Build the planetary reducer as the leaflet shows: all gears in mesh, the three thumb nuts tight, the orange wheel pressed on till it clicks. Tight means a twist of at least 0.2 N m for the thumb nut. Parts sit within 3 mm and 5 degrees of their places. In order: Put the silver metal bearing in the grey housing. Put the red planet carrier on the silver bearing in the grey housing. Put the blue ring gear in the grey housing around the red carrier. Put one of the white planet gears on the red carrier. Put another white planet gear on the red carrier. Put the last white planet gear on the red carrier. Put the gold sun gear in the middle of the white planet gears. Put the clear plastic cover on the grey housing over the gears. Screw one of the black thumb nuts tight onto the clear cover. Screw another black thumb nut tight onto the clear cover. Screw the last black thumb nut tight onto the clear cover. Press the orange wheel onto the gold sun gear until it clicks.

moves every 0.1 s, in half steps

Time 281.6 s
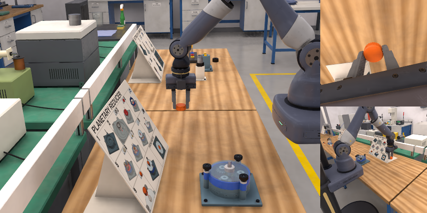C522 R514637587499600500600501503038e564512575

R536498400
R536498398
R535500399
R535500399
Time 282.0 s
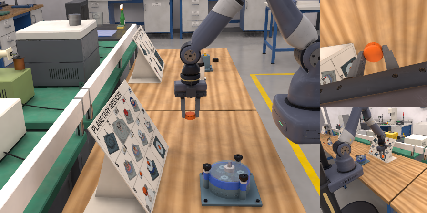C522 R522637565499600500600501503038e568508563

R537498399
R537498399
R535498399
R535500399
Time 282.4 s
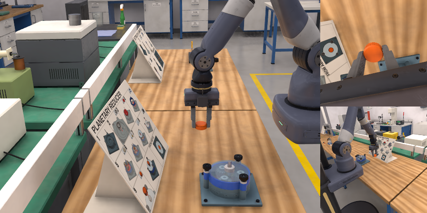C522 R529637545499600500600501503038e571506551

R535500399
R536498400
R535498402
R533498401
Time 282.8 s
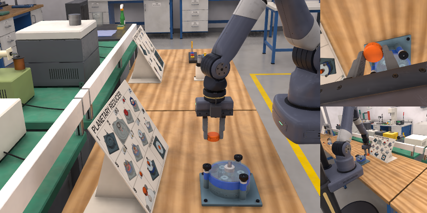C522 R537637520499600500600501503038e576506538

R533500401
R533500406499500497500
R529500417
R519508441
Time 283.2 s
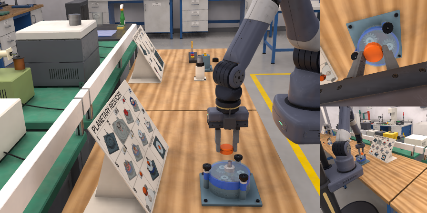C522 R544638500500600500600500503038e580508527

R512516468
R504512489
R501502498
hold
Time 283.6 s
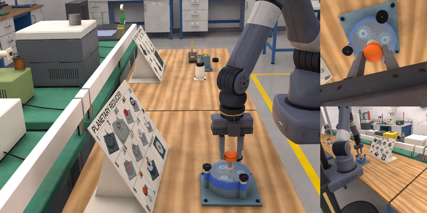C522 R545640495500600500600500503038e579510524

hold
hold
hold
R500500504
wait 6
R499500502501500503500
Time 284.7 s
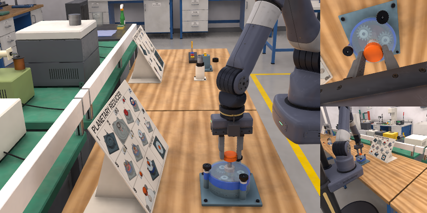C522 R545640496500600500600500503038e579510524

R499502502
R501506503
R501508503
R501510503
